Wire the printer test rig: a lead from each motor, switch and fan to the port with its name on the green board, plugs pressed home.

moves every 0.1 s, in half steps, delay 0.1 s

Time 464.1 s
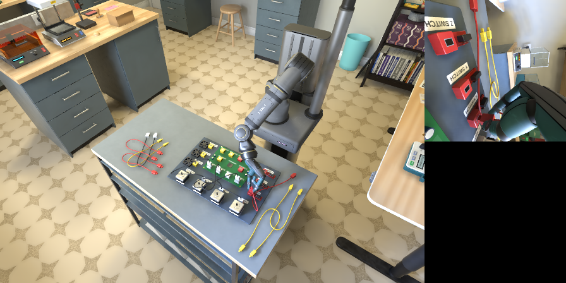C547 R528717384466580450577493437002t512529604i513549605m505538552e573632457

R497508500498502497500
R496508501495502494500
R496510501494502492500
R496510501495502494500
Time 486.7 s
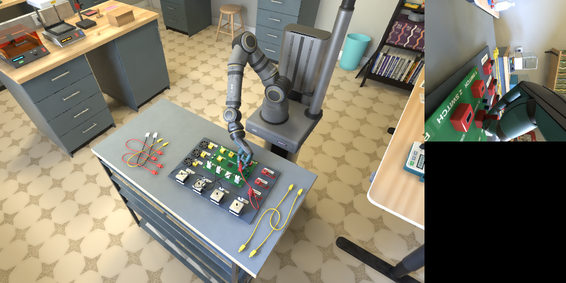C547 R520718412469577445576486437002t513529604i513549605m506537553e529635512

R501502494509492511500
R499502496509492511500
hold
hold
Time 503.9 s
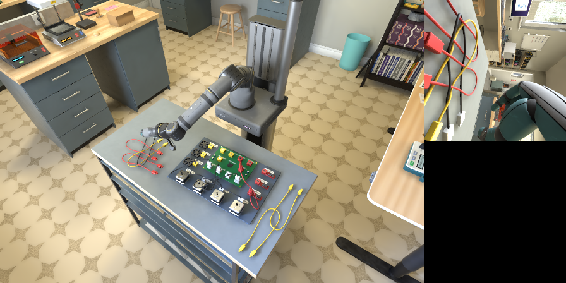C547 R418709458482564575402486489019t513517604i513562605m505537562e508654474

R499514498494532477500
R498524504493526482500
R499530508496516488500
R500528510
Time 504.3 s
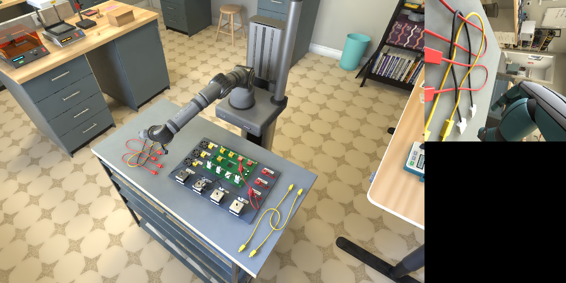C547 R418712458505568574400499509019t513517604i513562605m505537562e499663475

R501518507499502498500
hold
hold
hold
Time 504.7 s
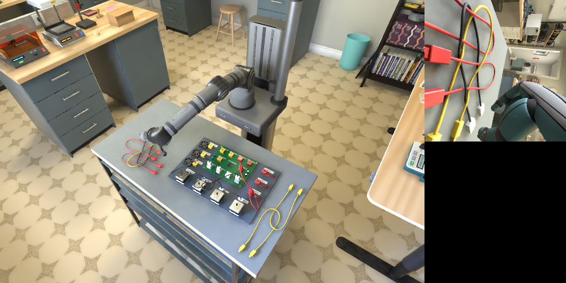C547 R419715459508568573401500510019t513517604i513562605m505537562e499663474

R499502508
R501508517
R501516530
R502524540
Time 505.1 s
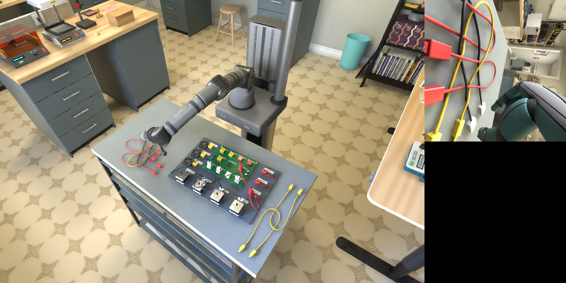C547 R419716461508568573401500510019t513517604i513562605m505537562e499662475

R500528538
R501528533
R499526521
R500524513
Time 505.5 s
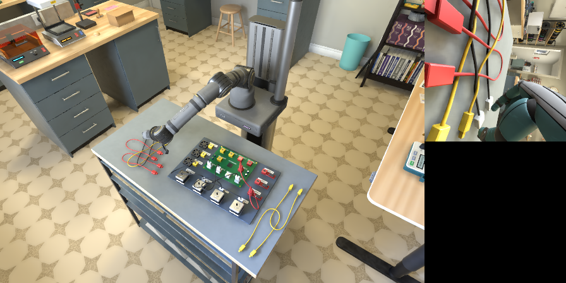C547 R419721467508568573401500510019t513517604i513562605m505537562e501659475

R499520506
R500514503
hold
hold
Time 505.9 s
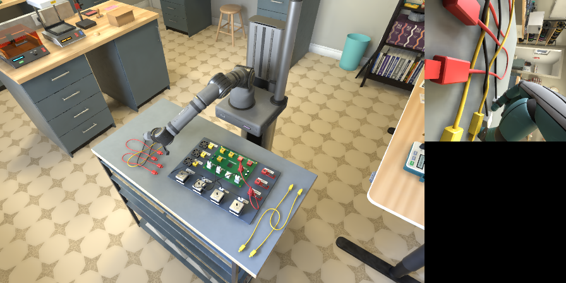C547 R419724468508568573401500510019t513517604i513562605m505537562e501660475

hold
Rt500502500i500497500
Rt500504500i500495500
hold
Rt500504501i500495500
Ri500495500
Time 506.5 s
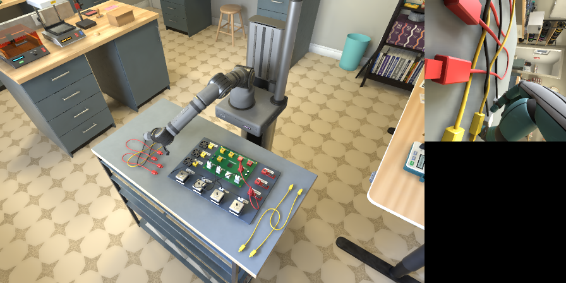C547 R419725468508568573401500510015t513520604i513558606m505537562e501660475

Rt500503500i500495500
Rt500505500i500494500
Rt500506500i500494500
Rt500505500i500494500
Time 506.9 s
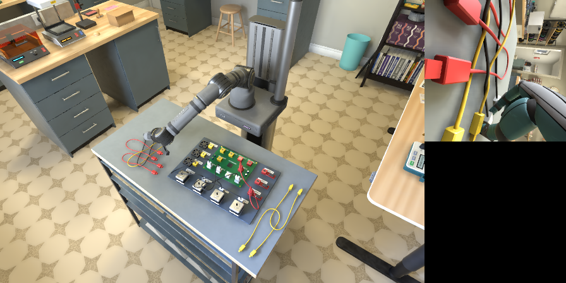C547 R419725468508568573401500510008t513524605i513553606m505537562e501660475

Rt500504499i500495499
Rt501509497i502491496m500500498
Rt501514495i502486494m500500497
hold
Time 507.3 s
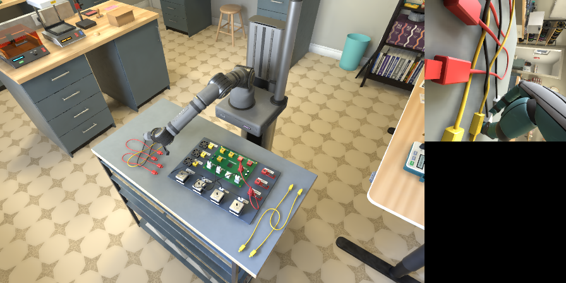C547 R419725468508568573401500510007t513524605i513551606m505537562e501660475

R500494500t501515495i502486495m500500497
R500484500m500500497
R498466494
R497450490
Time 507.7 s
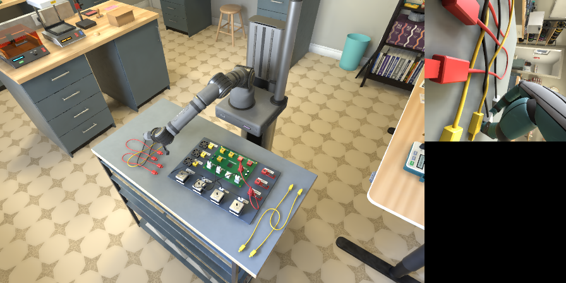C547 R419724468508568573401500510006t513525604i513551605m505537558e501659475

R494446487m500500497
R496452485
R497470490
Rm500500498
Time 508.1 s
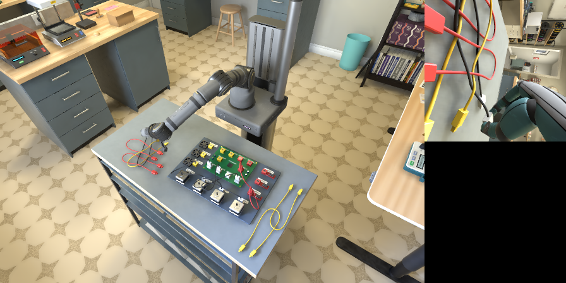C547 R418714465508568573401500510006t512526604i513551605m505537555e501657476

hold
hold
hold
hold
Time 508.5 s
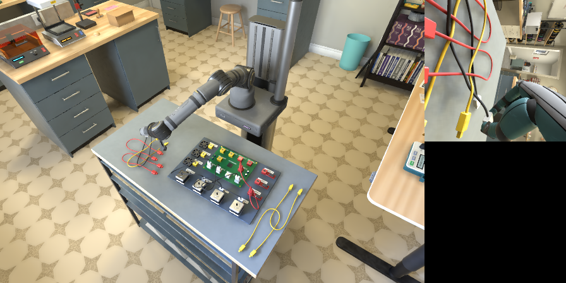C547 R418714465508568573401500510006t512526604i513551605m505537554e501657476

hold
R497484493498498504500t502517495i503483494m500501499
R496464483498494510500t503520493i504480492
R492434468495490519500i504479491
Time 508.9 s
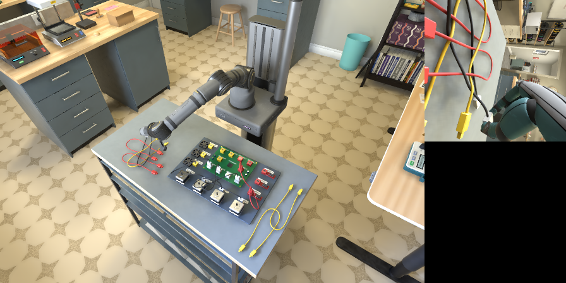C547 R418713465507568573401500510006t513526604i513551605m505537553e501657476

R491412461493486523500t502521492
R487392459493484529500
R487386464491482530500
R485382481490482532500
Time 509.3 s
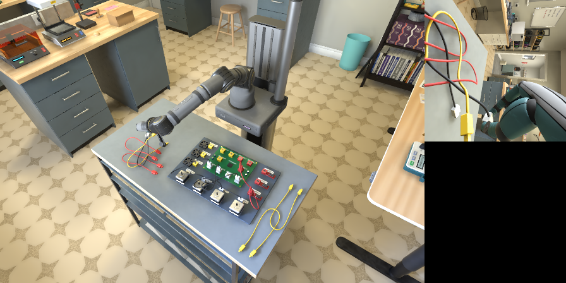C547 R416699458493571570401487503006t513526604i513550605m505538553e505653476

R485380497488482530500
R483378514488482530500
R483378524488480530500
R483378529488480530500
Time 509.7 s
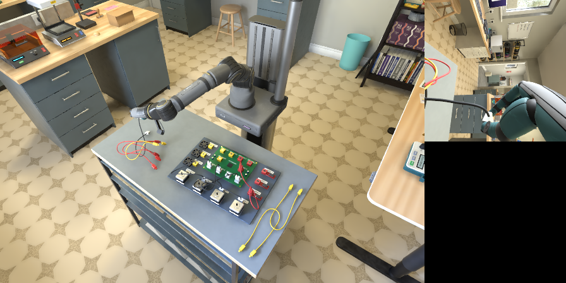C547 R413678456472572563405468494006t512526604i513550605m505538553e511643480

R483378529487480529500
R483380529487480529500
R481380531484480528500
R481380531484478528500
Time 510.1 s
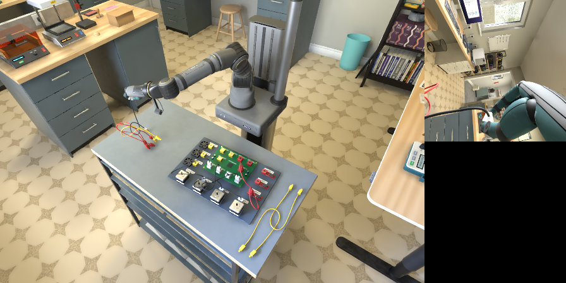C547 R409656461452570553414451486006t512526604i513550605m505538553e518633489

R482382525484478528500
R485390507484478528500
R489400483484478528500
R496416447484476528500
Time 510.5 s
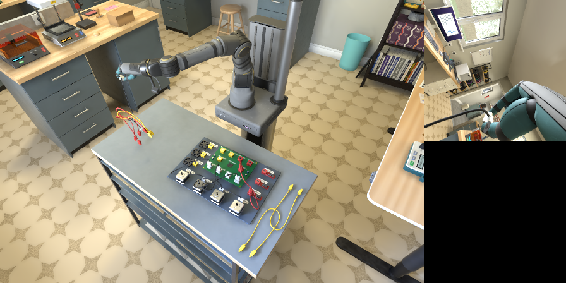C547 R406635464434564539426436481006t512526604i513550605m505538553e521627498

R500430420484476528500
R505444401485476525500
R505450398485478525500
R504460417486480521500
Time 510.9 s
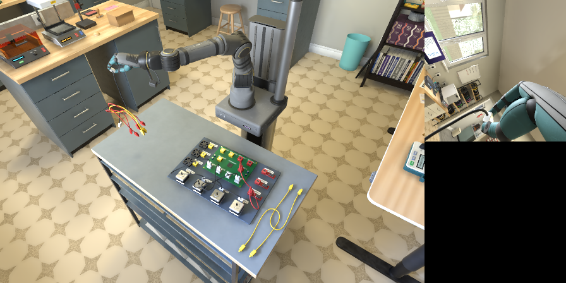C547 R405622452420555522441423478006t512526604i513550605m505538553e521628496

R502470439490486516500
R500484469
Rt504521492
hold
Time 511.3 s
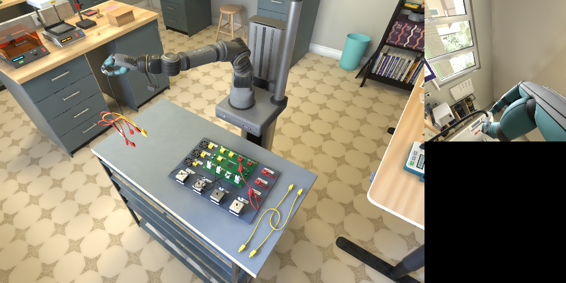C547 R406616439413548511451416479006t512526604i513550605m505538553e519632490

R498498501
R498498501500498500500
hold
hold
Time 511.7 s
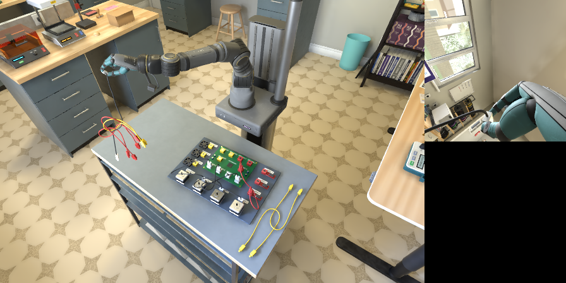C547 R406615439413548510451415478006t512526604i513550605m505538553e519632490

hold
hold
hold
hold
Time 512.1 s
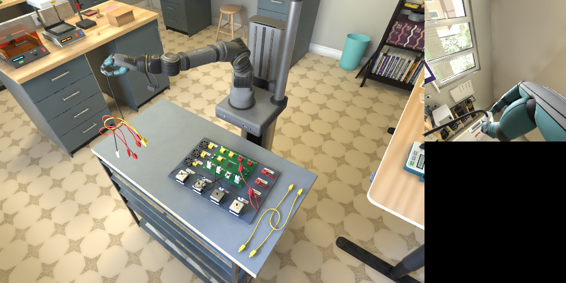C547 R406615439413548510451415478006t512526604i513550605m505538553e519632490

hold
hold
hold
hold
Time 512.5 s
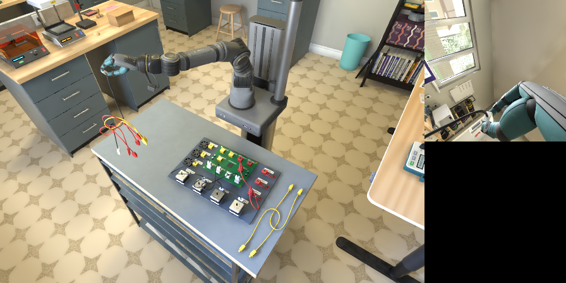C547 R406615439413548510451415478006t512526604i513550605m505538553e519632490

hold
hold
hold
hold
